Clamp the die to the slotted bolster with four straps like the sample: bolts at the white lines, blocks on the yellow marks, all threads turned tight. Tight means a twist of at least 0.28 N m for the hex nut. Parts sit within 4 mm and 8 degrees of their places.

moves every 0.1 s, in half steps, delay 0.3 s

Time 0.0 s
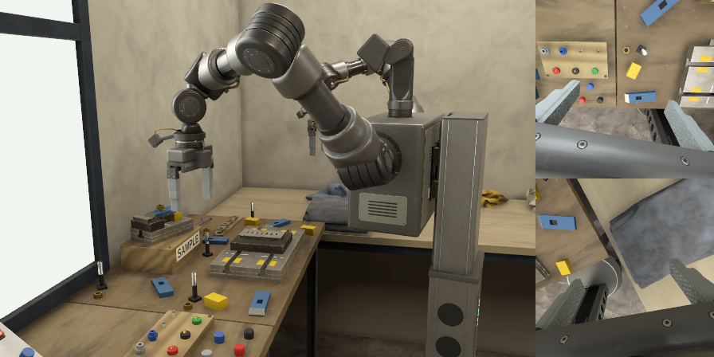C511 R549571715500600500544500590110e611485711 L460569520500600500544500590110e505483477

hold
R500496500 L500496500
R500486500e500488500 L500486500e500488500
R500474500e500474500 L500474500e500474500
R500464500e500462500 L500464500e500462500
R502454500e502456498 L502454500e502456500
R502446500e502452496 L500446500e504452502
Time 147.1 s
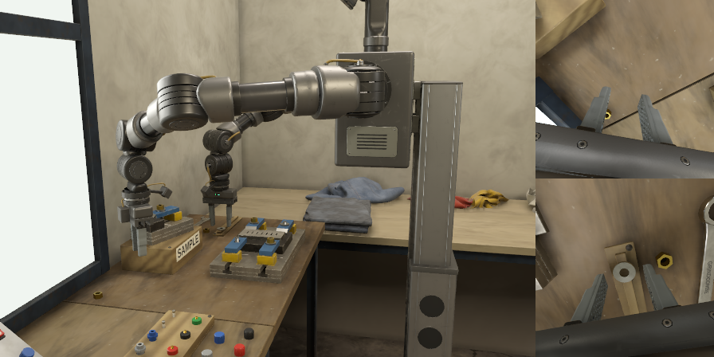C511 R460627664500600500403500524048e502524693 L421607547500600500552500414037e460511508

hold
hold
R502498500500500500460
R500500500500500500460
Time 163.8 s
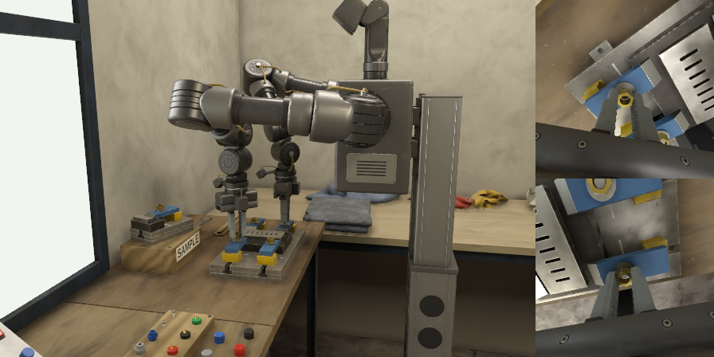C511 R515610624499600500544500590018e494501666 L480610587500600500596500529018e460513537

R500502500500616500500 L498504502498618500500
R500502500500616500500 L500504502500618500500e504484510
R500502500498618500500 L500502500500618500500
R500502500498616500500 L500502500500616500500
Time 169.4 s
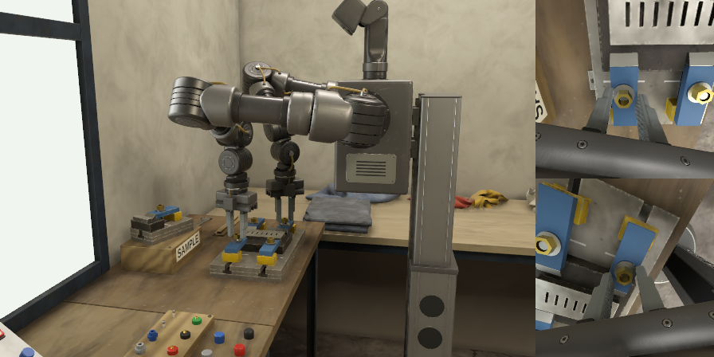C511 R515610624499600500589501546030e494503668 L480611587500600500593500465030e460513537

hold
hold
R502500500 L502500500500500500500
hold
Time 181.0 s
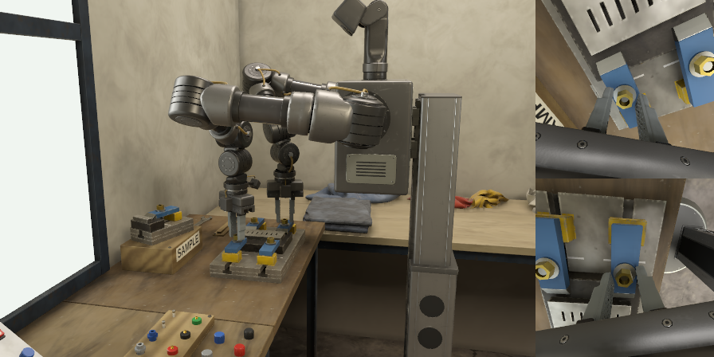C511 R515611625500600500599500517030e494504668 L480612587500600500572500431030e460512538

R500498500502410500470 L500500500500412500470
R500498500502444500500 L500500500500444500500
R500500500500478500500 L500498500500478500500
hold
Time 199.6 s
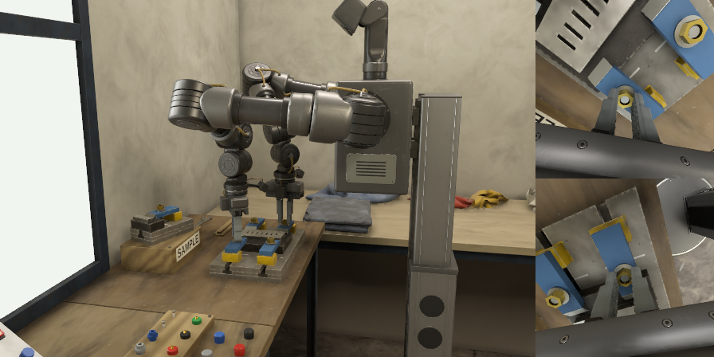C511 R515612624500600500583500444018e493503667 L479612587499600500507500400018e460513538

R500500500500614500500e500494492 L502500498500608500500e506484504
R500500500500616500500 L502500498500610500500
R500500500500614500500 L502500498500608500500
R500500500500612500500e502494488 L502500498500606500500
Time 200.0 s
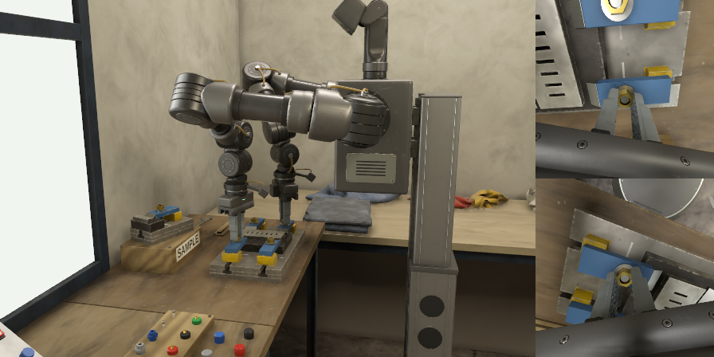C511 R515612625500600499513499401018e494502667 L479612587500600500433500426018e461510540

R500500500502576500500 L502500498500572500500
L502500498500530502500
R500500500500506500500
hold
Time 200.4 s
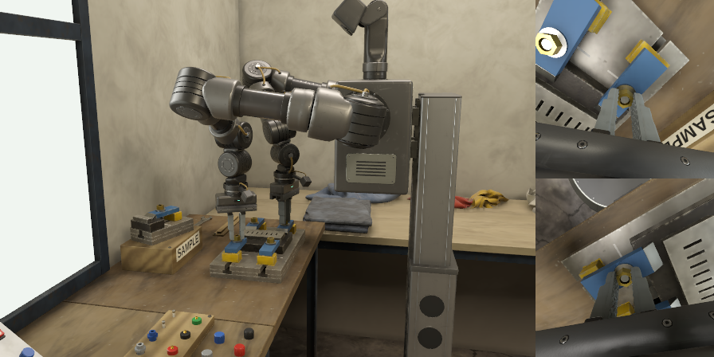C511 R515612625499600499437499422018e494501665 L479612587500600500400500494018e461508540

L502500498500502500500
L502500498500528500500
R500500500500504500500 L502500498500560500500e504486508
R500500500500528500500 L502500498500576502500
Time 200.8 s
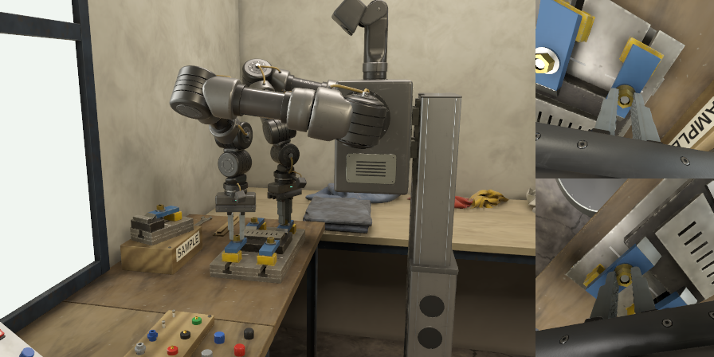C511 R515612625500600499432499426018e494501665 L479612587500600500400500500018e461508540

R500500500500554500500 L502500498500578502500
R502500500500548500500 L502500496498556500500
hold
R502500500500506500500
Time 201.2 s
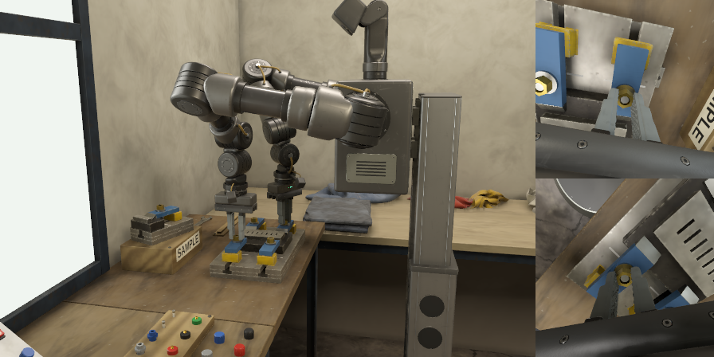C511 R515612625500600499423499437018e494501665 L479612587500600501409500542018e462505542

hold
R502500500500502500500 L502500498500504500500
R502500500500522500500 L502500498500524502500
R502500500500550500500 L502500498498548502500
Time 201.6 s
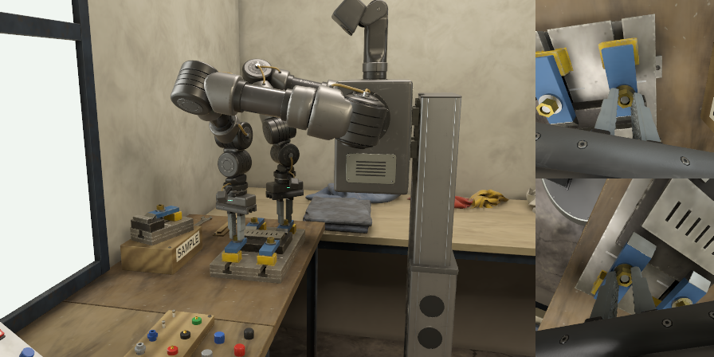C511 R515612625500600499414499449018e494501665 L479612587500600500417500556018e462505542

R502500500500564500500 L502500496498562502500
R502500500500564500500 L502500496500564500500
R502500500500544500500 L502500498500544500500
R502500500500520500500
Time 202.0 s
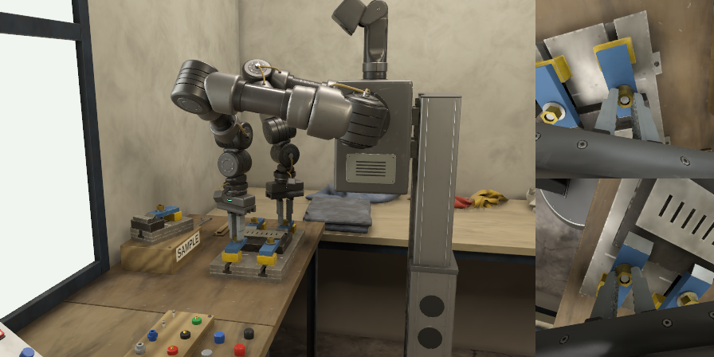C511 R515612625499600500405499470018e494501665 L479612587500600500432500573018e462504543

hold
hold
R502500500500544500500e500492494 L502500498500504502500
R502500500500580500500
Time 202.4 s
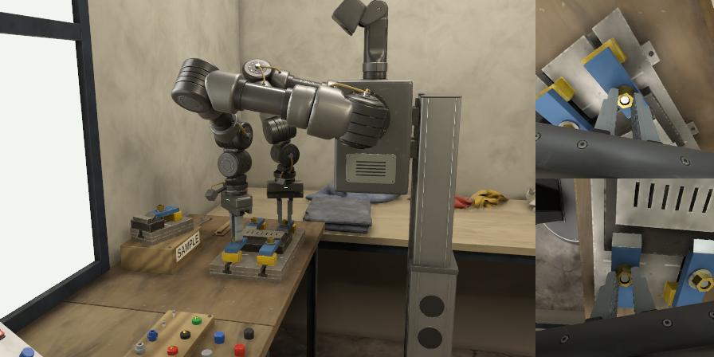C511 R515612625499600500400499494018e494501665 L479612587500600500451500587018e462504543

R502500500500562500500
hold
hold
hold
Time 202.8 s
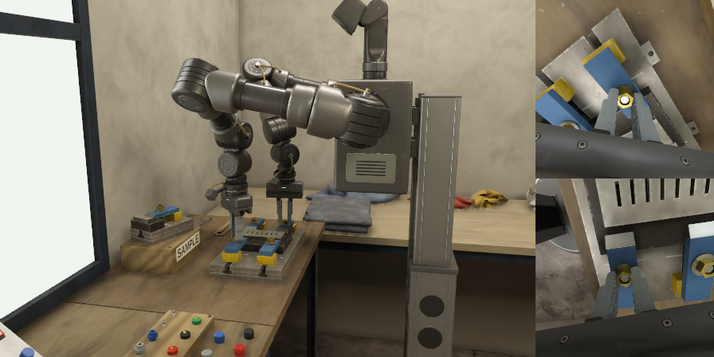C511 R515612625499600500404499527018e494500664 L479612587500600500452500588018e463503543

R502500500500504500512 L502500498500502500512
hold
L502500498500502500500
hold
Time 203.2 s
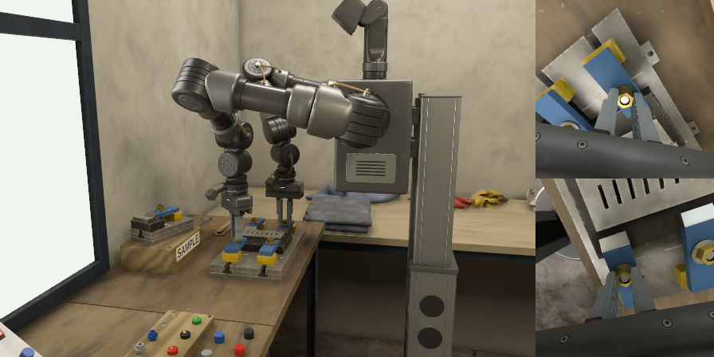C511 R515612625499600499405499532018e494500664 L479612587500600500452500588022e463503543

R500488500 L500486500e504484500
R498468500 L500464500e508464496
R494452506 L498444490e509450480
R489442518 L495432470e509442454
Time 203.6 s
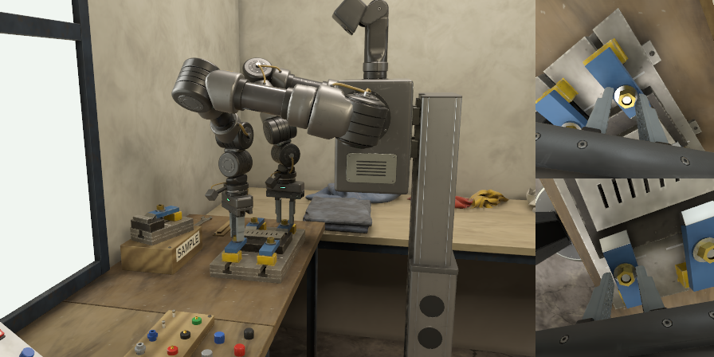C511 R515611625499600500406499533030e494499664 L480611587500600500453500588030e463502543

R475442539500500500510 L489432448500500500510e510442434
R458450561 L484436430
R448456571 L484450434
R448460571 L489468454
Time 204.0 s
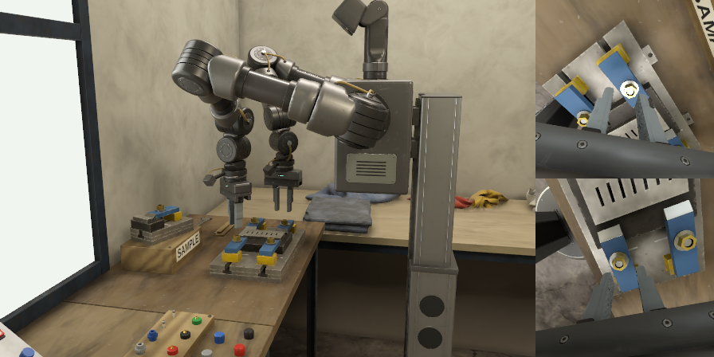C511 R512600629499600500406499533030e500487672 L478598581500600500453499588030e465491534

R460470557e538492571 L493484474
R473480541e523508549 L498492490
R485490522 L500498498
R494496508
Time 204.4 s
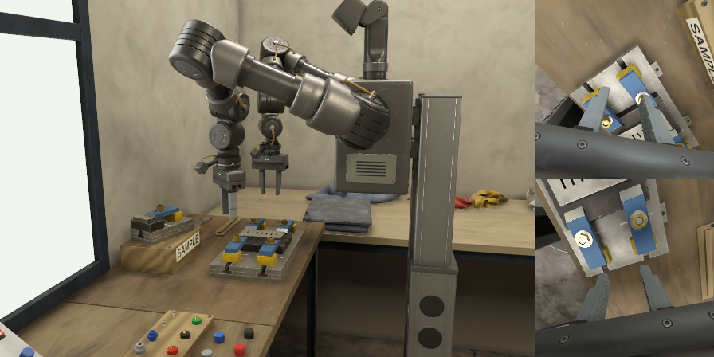C511 R502591643499600499406499533040e510482691 L476590570500600500453499588040e467484521

hold
hold
hold
R500500500
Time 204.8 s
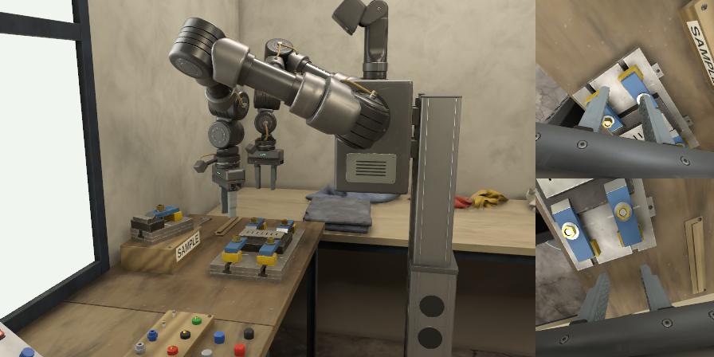C511 R500590647499600499406499533040e512483695 L475590570500600500453500588040e467484520

hold
hold
hold
hold
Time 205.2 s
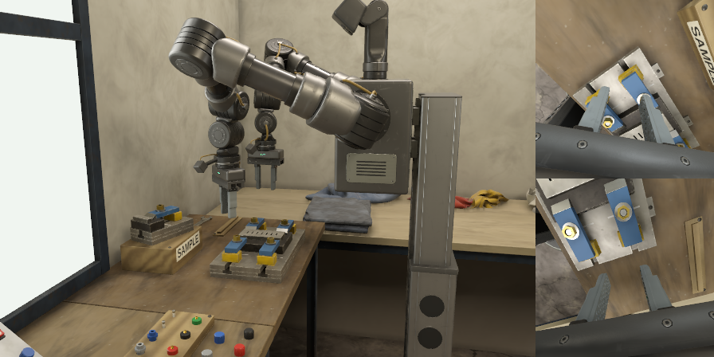C511 R500590646499600500406499533040e512483694 L476590570500600500453500588040e467484521

hold
hold
hold
hold
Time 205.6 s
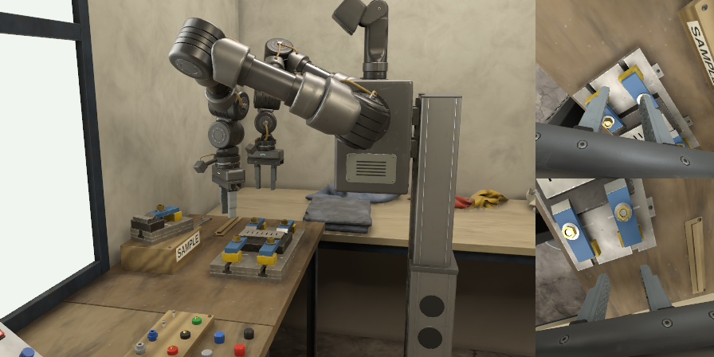C511 R500590646499600500406499533040e512483694 L476590570500600500453500588040e467484521

hold
hold
hold
hold
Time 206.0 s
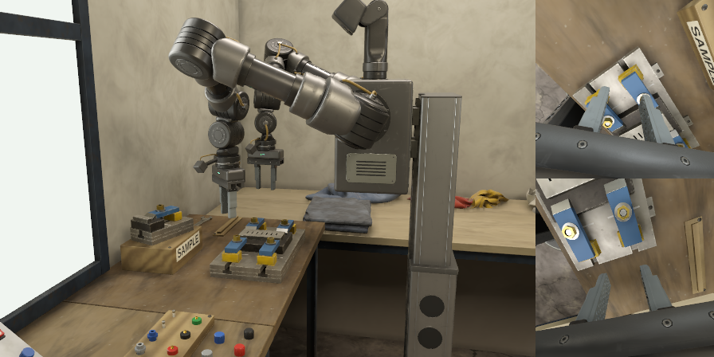C511 R500590646499600500406499533040e512483694 L475590570500600500453500588040e467484521

done
